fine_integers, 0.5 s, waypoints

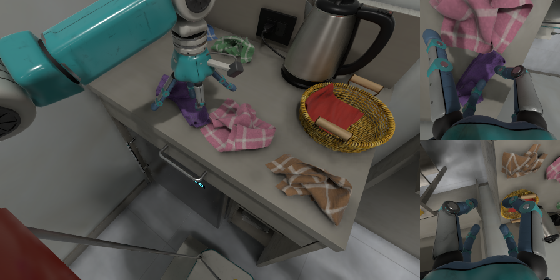R 359 -199 334, 33 8 -94, 82 48 33, 59, tips 0 -36 123, 37 0 123, 0 36 123, -37 0 123. L 410 243 196, 1 0 -100, -64 -77 0, 26, tips 0 20 123, 92 0 112, 0 -20 123, -92 0 112. Base. Head 31 54. Camera 138 38 514, 50 30 -81, 52 -85 0
35947,-19851,33355,14480,24757,3492,5912,0,-3637,12336,3689,0,12267,0,3615,12294,-3690,0,12267,41026,24308,19620,29559,-10606,114,2595,0,1964,12323,9208,0,11214,0,-1971,12316,-9224,0,11201,0,0,0,5481,9509

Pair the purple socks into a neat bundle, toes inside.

35943,-19851,33357,14480,24757,3493,5922,0,-3645,12334,3723,0,12272,0,3648,12299,-3724,0,12272,40876,24129,14627,30188,-8698,54,2575,0,1967,12320,9601,0,10823,0,-1983,12312,-9593,0,10829,1,0,2,5477,9507
